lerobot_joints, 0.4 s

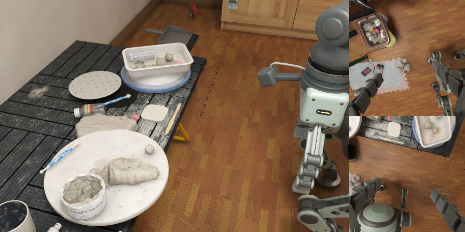R joints 80 33 -77 93 82 -98 58, 573 -114 644, 0 0 -100, 0 -100 0, 116. L joints -3 70 0 124 71 -98 32, 386 380 564, 0 0 -100, 0 -100 0, 116. Torso joints 130. Camera 475 809 972, 23 -75 -63, -96 -28 -1
{"right_j1.pos": 80.4, "right_j2.pos": 33.0, "right_j3.pos": -76.7, "right_j4.pos": 92.6, "right_j5.pos": 82.2, "right_j6.pos": -98.2, "right_j7.pos": 58.2, "right_grip.pos": 100, "left_j1.pos": -3.5, "left_j2.pos": 70.2, "left_j3.pos": -0.3, "left_j4.pos": 124.1, "left_j5.pos": 71.3, "left_j6.pos": -97.7, "left_j7.pos": 32.2, "left_grip.pos": 100, "t1.pos": 130.0}

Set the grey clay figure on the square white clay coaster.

{"right_j1.pos": 80.4, "right_j2.pos": 33.0, "right_j3.pos": -76.7, "right_j4.pos": 92.7, "right_j5.pos": 82.3, "right_j6.pos": -98.3, "right_j7.pos": 58.2, "right_grip.pos": 100, "left_j1.pos": -3.5, "left_j2.pos": 70.3, "left_j3.pos": -0.3, "left_j4.pos": 124.1, "left_j5.pos": 71.4, "left_j6.pos": -97.7, "left_j7.pos": 32.3, "left_grip.pos": 100, "t1.pos": 87.2}
